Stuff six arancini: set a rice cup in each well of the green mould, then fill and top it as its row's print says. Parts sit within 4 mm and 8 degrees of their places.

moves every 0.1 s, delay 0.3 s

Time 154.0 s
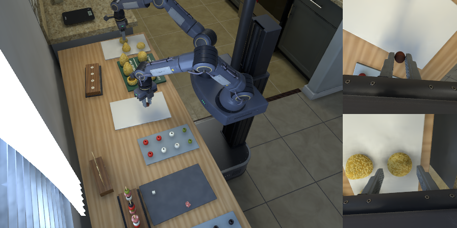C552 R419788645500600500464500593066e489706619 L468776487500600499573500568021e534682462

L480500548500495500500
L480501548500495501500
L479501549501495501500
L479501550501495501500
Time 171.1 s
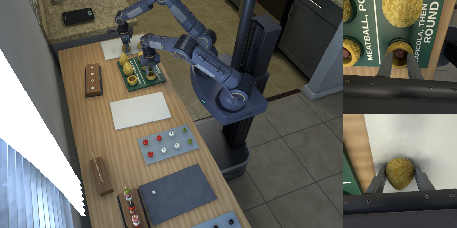C552 R426797623500600500464500593055e492696614 L471787553500600500595500531027e519697499

R502496500 L501493498
R502491500 L502488494
R501483499 L503486479501495500500
R501477496 L504489463500490500494
R502471492 L504491452500487500500
R504469488 L505493448500487500500
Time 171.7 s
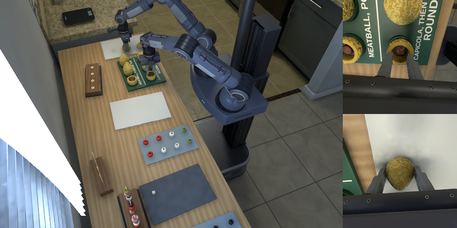C552 R426794623501600500464500593054e493695613 L471784549500600500594500534027e521694496

R506468482 L505495445500487500500
R507470476 L505496446500488500500
R507473471 L504496445500487500500
R508477468 L504497445500487500500
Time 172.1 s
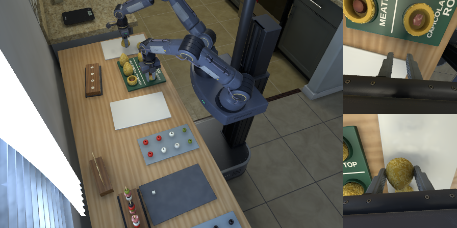C552 R427781618500600500464500593055e498688610 L473781528500600500586500551021e526686482

R509481466 L505497444500487500500
R509484466 L505497446500488500500
R509486464 L505498444499488500500
R510488463 L505499444499487500500
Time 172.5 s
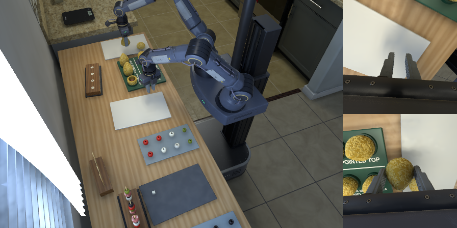C552 R430772605500600500464500593055e502682606 L474780505500600501575500566021e532681469

R510490462 L505498445500487500500
R510492462e502496493 L505498445500487500500
R509494462 L505499444500487500500
R509496462 L505500444500487500500
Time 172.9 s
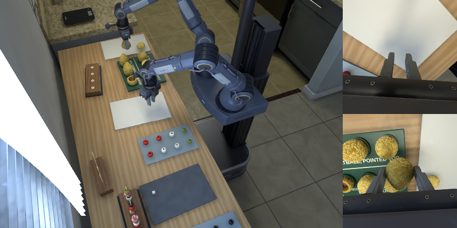C552 R433767590500600500464500593055e505678601 L476779482500600500562500579021e539679458

R510497460 L504500444500487500500
R510499461 L504500445500488500500
R510501462 L505500445499488500500
R509503463 L505500446499488500500
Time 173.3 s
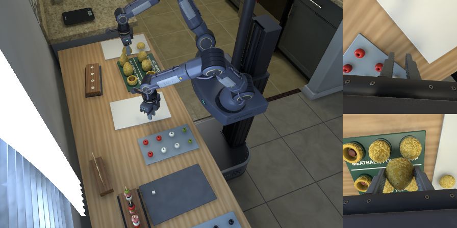C552 R437766573500600500464500593055e505676598 L477779458500600501545500589021e544679450

R509505464 L504501447500487500500
R509507464 L504502446500487500500
R509510466 L505502446500488500500
R508513469 L505502446500488500500
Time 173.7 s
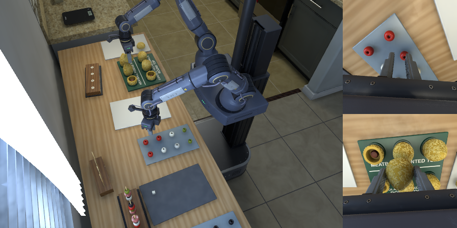C552 R440767557500600500464500593055e503676593 L479779435500600500528500596021e546681443

R506515476 L505503446499487500500
R505516484 L504504446499487500500
R503513492 L504504446500487500500
R502509497 L504505446500487500500
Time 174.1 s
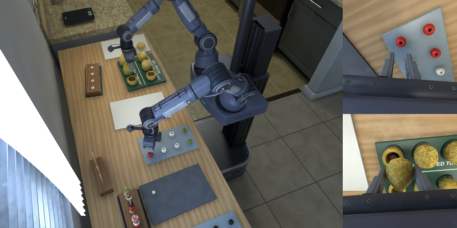C552 R443773544500600500464500593055e499678587 L480781411500600500510500600021e546686436

L505508446499487500500
R501501501 L505510447499487501500
L504512451500487501500
L503514459500488500500
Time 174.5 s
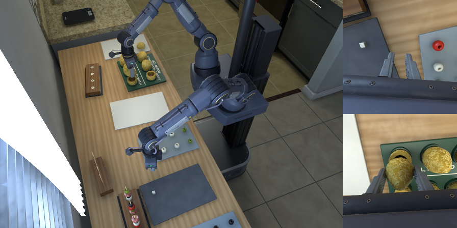C552 R444777542500600500464500593054e497679585 L482784389500600500491500600021e543696428

L502514473499493500500
L502512486
R501499501 L501506495
hold
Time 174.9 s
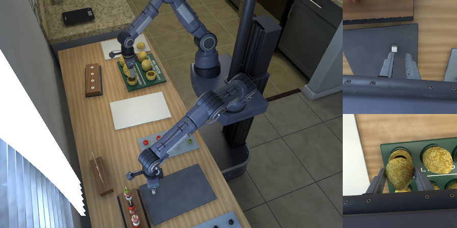C552 R444777542500600500464500593054e497679585 L483790371500600500476500597021e540709421

L501499501500500500500
hold
hold
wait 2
L500499502
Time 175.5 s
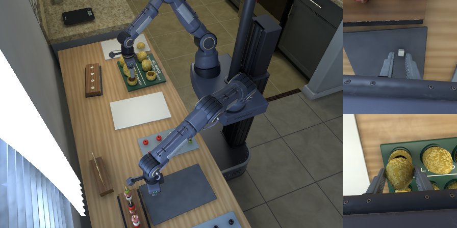C552 R444777542500600500464500593054e497679585 L483791370500600500475500597021e539711420

R501500502 L500499503
hold
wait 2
R500505500 L501502501
R500512500 L501505502500501500500
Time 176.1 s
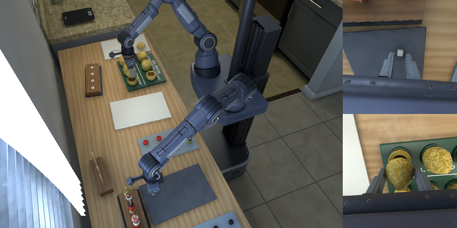C552 R444777542500600500464500593054e497679585 L483791370500600500475500597021e539711420

R500518501 L501509502
R500519501 L501510501
R501516501 L501508501
R501510501500500501500 L501505501
R501504501 L501502501
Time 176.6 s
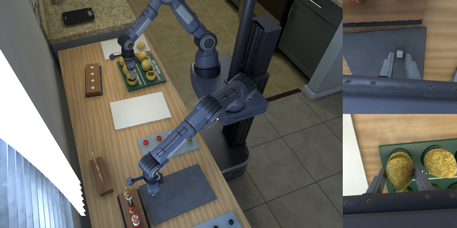C552 R443783542500600500464500593054e494682584 L483794371500600500476500597021e539712420

hold
hold
R501500500500500500513 L501499501500500500489
hold
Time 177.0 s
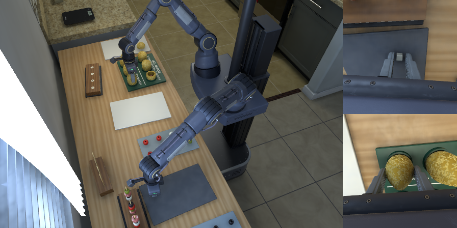C552 R444787542500600500464500593054e493683583 L483797371500600500476500597021e539713420

hold
hold
R501499501
hold
hold
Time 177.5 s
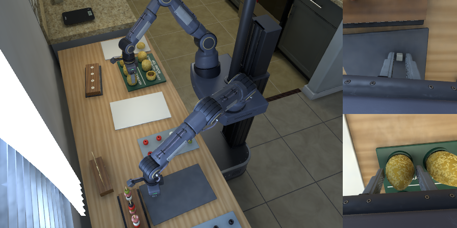C552 R444787542500600500464500593067e493683583 L483797371500600500476500597017e539713420

hold
R500496501e499501503 L500493501
R501491501e501500504 L500485503500501500500
R501484501 L500476514500505501500
R501478501 L500472527500510501500
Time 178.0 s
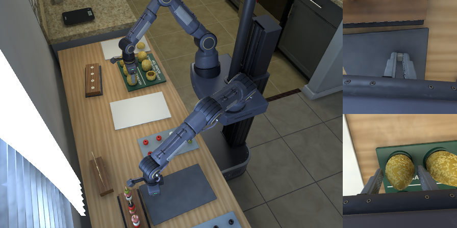C552 R444787542500600500464500593067e493683584 L483796371500600500476500597011e539713420

R501470501 L498473540499512500500
R501466502 L497479548500512499500e510468517
R501466506 L497484553500512500500
R501470512 L498487554500512500500
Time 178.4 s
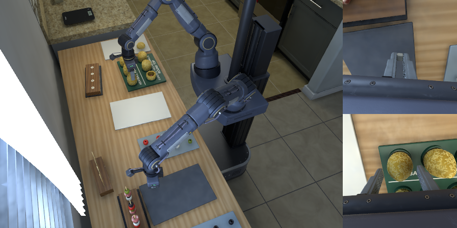C552 R444778542500600500464500593067e497680586 L482786380500600500488500599011e542701425

R502481524 L498489556500512500500
R503494534 L497491554501512500500
R503501540 L497492555501512500500
R503503540 L497493555500512500500
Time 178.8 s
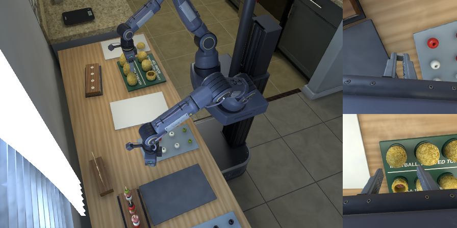C552 R444766547500600500464500593067e503676589 L481780403500600499506501600011e546689433

R504504540 L497494556500512500500
R504505539 L497495555500512500500
R503505539 L497496555500512500500
R504506539 L498496555500512500500
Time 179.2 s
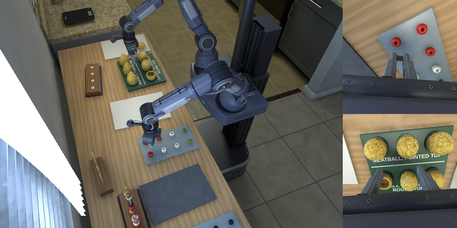C552 R445767564500600500464500593067e508674596 L479777427499600500523501597011e548682440

R504506540 L498497555501513500500
R504507540 L497497556501513500500
R503507538 L497498555500512500500
R503507538 L498498555500512500500
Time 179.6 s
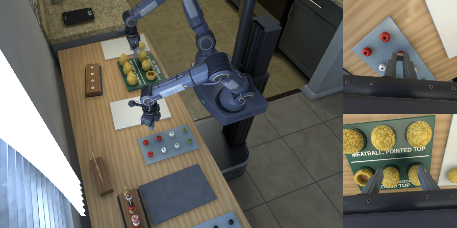C552 R446770581500600500464500593067e512673601 L478776450499600500541500591011e546678447

R504507539 L498498555501512500500
R504508538 L498499555501512500500
R504509538 L497499555500512500500
R504510538 L497500555500512500500
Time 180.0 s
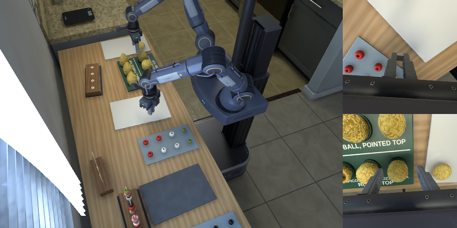C552 R447773597500600500464500593067e514673604 L476775473500600500557500583011e542678455

R503511537 L497500555500512500500
R503511536 L498500553500512500500
R504512535 L498500554501512500500
R504513533 L498501554501512500500
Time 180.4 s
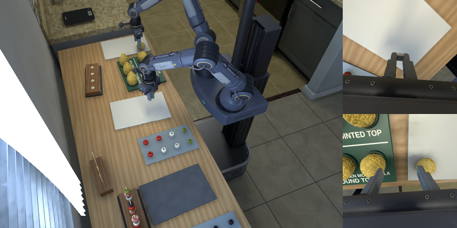C552 R448778613500600500464500593067e514675608 L474775497500600500570500571011e536679465

R503514526 L498501554500512500500
R502513520 L497502553500512500500
R502511511e496508509 L497502553501512501500
R501507505 L498503552501512501500
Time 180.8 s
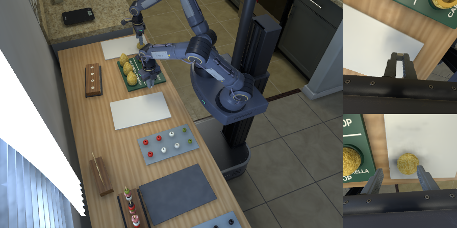C552 R449784627500600500464500593067e511679612 L473776520500600500582500557011e529683477

R501503501 L499504549500512500500
L499505545500512500500
L499505532
L500504520501503501500
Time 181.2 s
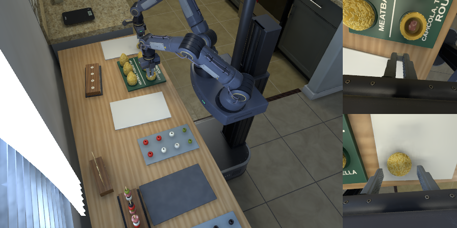C552 R450788631500600500464500593067e510681615 L472778543500600500591500542011e523690491

L500502508
hold
L501499499
hold
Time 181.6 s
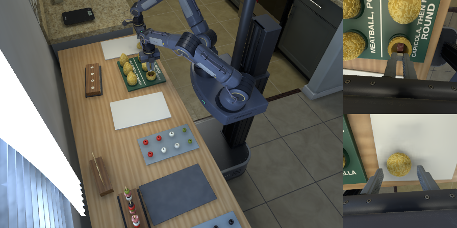C552 R450788631500600500464500593067e510681614 L471780553500600500594500535011e522694498

hold
hold
R502499499
L502499498
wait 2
R501499499
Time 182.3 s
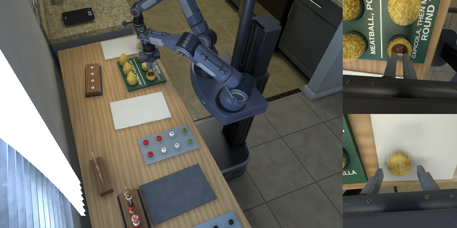C552 R450788631500600500464500593067e510681614 L471780553500600501593500536011e522694498

hold
R501501499 L501502500
R501506499 L501507500
R502512499 L501511500499500500500
R502517499 L501515499
R501517500 L501514500
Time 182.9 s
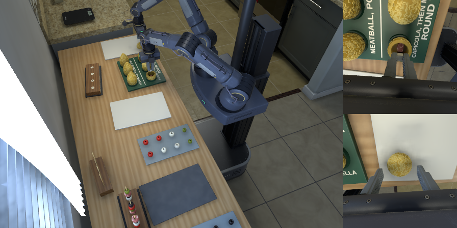C552 R450788630500600500464500593067e510681615 L471780552500600501593500536011e521694498

R501513500 L501510499
R501506500 L502505499
R502502499
hold
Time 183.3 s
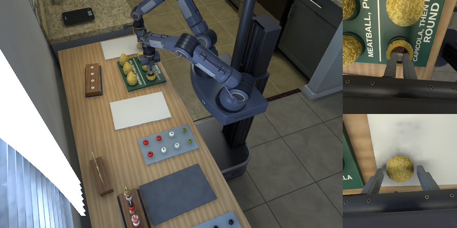C552 R450795630500600500464500593067e507684616 L471786553500600500593500536011e520697499

hold
R501498499500500500486 L501499500500500500510
R501499499
hold
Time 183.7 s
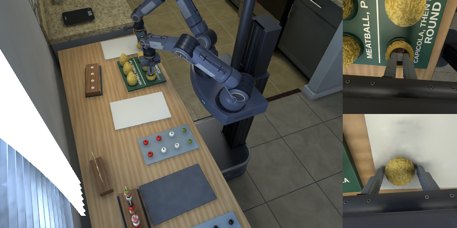C552 R450797630500600500464500593067e506685616 L471787552500600500593500536011e520697499

hold
R501499500
hold
hold
hold
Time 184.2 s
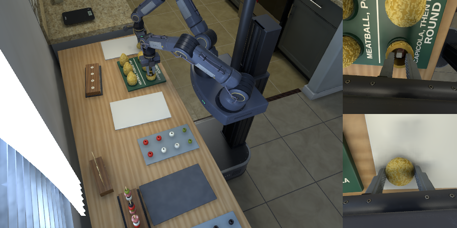C552 R450797630500600500464500593055e506685616 L471787553500600500593500536021e520697499

R501492500 L501496499
R501484499 L502491498501499500500
R502472494 L505485494501494500500
R505464487 L508483487500490500500
R509463475 L512481478500487500500
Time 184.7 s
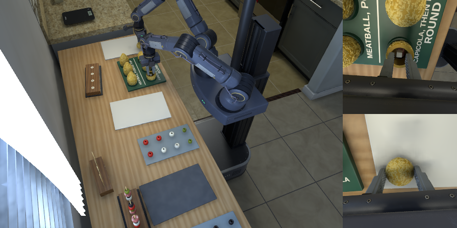C552 R450794630500600500464500593055e508683615 L471786552500600500593500536021e520696499

R511468463 L516482471500487500500
R513476454 L518483468500487500500e516478474
R515482450 L519484466500487500500
R515487450 L519485466500487500500
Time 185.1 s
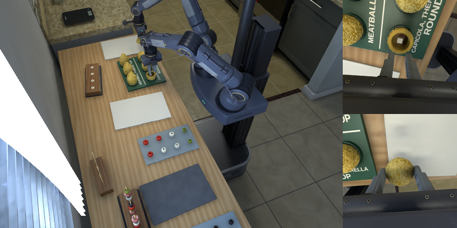C552 R452780621500600500464500593055e516675610 L476778544500600500586500551021e525688492

R515490448 L520485466500487500500
R516493448 L520487466500487500500
R516495447 L520487464499487500500
R516497447 L520488464499487500500
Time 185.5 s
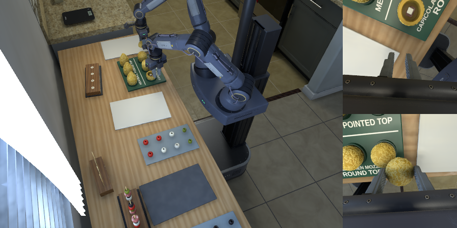C552 R458774600500600500464500593055e522670605 L483772530500600501574500567021e534678481

R515499448 L519489465500487499500
R515501448 L519490466500487499500
R515503449 L519491467500487500500
R515505453 L517494471500487500500
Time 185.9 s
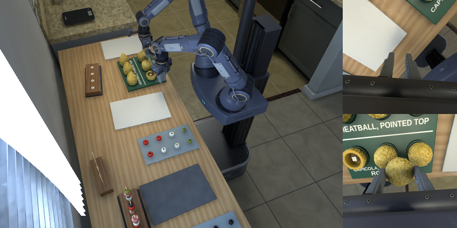C552 R464773577500600500464500593055e523668601 L491767515500600500560500580021e545671472

R513506458 L514497476500488500500
R509507470 L510500484500493500500
R506507482 L506502490
R503504492
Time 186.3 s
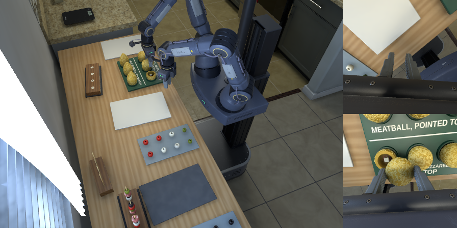C552 R470775557500600500464500593055e518669597 L498765503500600500544500590021e555667465

L502500499
hold
hold
hold
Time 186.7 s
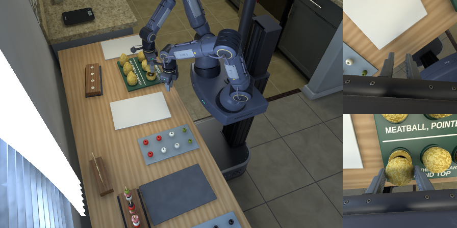C552 R471777552500600500464500593055e515670595 L499766500500600500542500591021e557667464

hold
hold
hold
L501500500
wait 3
R502505500
R502512500
R501518500
R501520500e484508499
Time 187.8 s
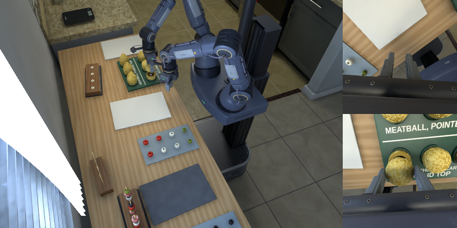C552 R471777552500600500464500593055e515670595 L499766500500600500542500591021e557667464

R501516500
R501510500500500500511
R501504500
hold
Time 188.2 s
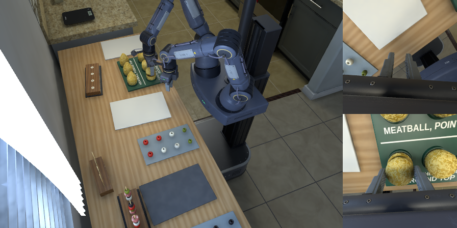C552 R471785552500600500464500593055e509673594 L499766500500600500542500591021e557667464

hold
hold
hold
hold
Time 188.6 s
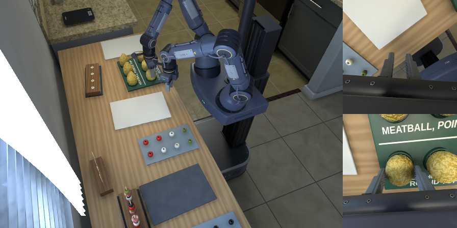C552 R471787553500600500464500593066e508673594 L499766500500600500542500591021e557667464

hold
R501493500
R501485500
R502473500 L501499500
R504464503
R511459511
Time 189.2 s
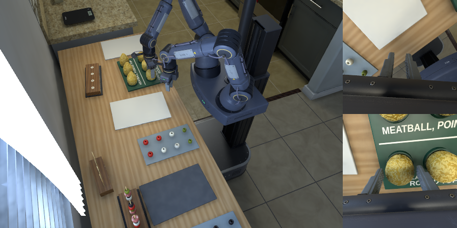C552 R471785553500600500464500593066e510672595 L499766500500600500542500591021e557667464

R518458519
R523463523
R523472523
R518485517
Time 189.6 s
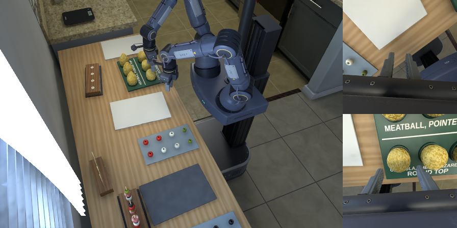C552 R474770556500600500464500593066e526667599 L499766500500600500542500591021e557667464

R512495511
R506500506
hold
hold
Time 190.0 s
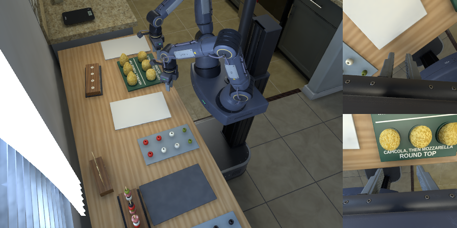C552 R482760564500600500464500593066e540664602 L499766500500600500542500591021e557667464

hold
hold
hold
hold
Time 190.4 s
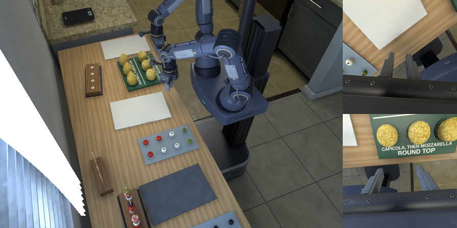C552 R482761565500600500464500593066e540664602 L499766500500600500542500591021e557667464

hold
hold
hold
hold
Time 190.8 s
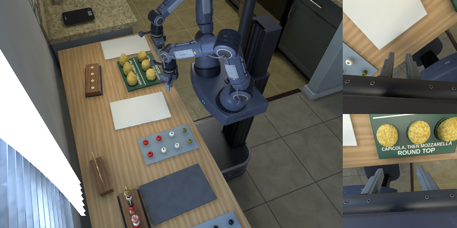C552 R482761565500600500464500593066e540664602 L499766500500600500542500591021e557667464

hold
hold
hold
hold
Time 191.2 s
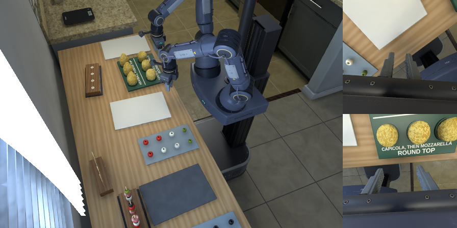C552 R482761565500600500464500593066e540664602 L499766500500600500542500591021e557667464

done
